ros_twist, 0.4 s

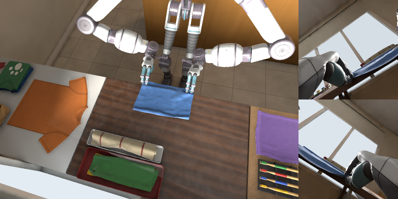R 507 -136 789, 84 0 -55, 55 1 83, 0, tips 21 53 151, 31 70 154, 7 67 152. L 504 143 790, 84 1 -54, -54 0 -84, 0, tips 21 -52 154, 33 -63 155, 6 -64 154. Base. Camera 1101 118 1812, -42 -17 -89, -26 96 -7

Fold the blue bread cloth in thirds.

right_twist: {linear: {x: -0.011, y: 0.000, z: 0.001}, angular: {x: 0.02, y: -0.03, z: 0.00}}
right_gripper: {position: 0.000}
right_thumb: {thumb_x: 0.001, thumb_y: 0.012, thumb_z: -0.008}
right_index: {index_x: -0.001, index_y: -0.008, index_z: -0.005}
right_middle: {middle_x: 0.000, middle_y: -0.004, middle_z: 0.000}
left_twist: {linear: {x: -0.011, y: 0.000, z: 0.002}, angular: {x: 0.00, y: -0.02, z: 0.00}}
left_gripper: {position: 0.000}
left_thumb: {thumb_x: 0.000, thumb_y: 0.000, thumb_z: 0.000}
left_index: {index_x: 0.000, index_y: 0.000, index_z: 0.000}
left_middle: {middle_x: 0.000, middle_y: 0.000, middle_z: 0.000}
cmd_vel: {linear: {x: 0.000, y: 0.000}, angular: {z: 0.000}}
